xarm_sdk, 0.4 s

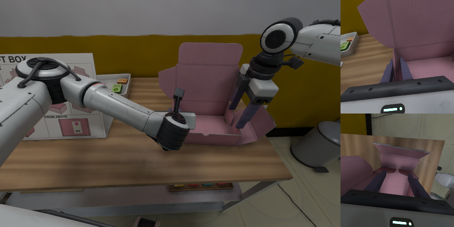R 513 -154 827, 2 1 -100, -99 -16 -2, 79. L 527 76 789, 82 12 -56, 15 -99 1, 22. Base. Head 12 46. Camera 146 17 1170, 69 14 -71, 20 -98 0
right.set_servo_cartesian([513.4, -154.2, 826.8, -178.7, 0.3, -80.9])
right.set_gripper_position(526)
left.set_servo_cartesian([527.3, 75.9, 788.6, 178.9, -56.1, 9.6])
left.set_gripper_position(144)
base.move(0.0, 0.0, 0.0)
head.move(11.5, 45.8)

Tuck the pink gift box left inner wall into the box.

right.set_servo_cartesian([512.8, -154.4, 812.8, -179.6, 0.2, -80.9])
right.set_gripper_position(532)
left.set_servo_cartesian([528.1, 87.0, 773.6, 179.7, -55.7, 9.2])
left.set_gripper_position(0)
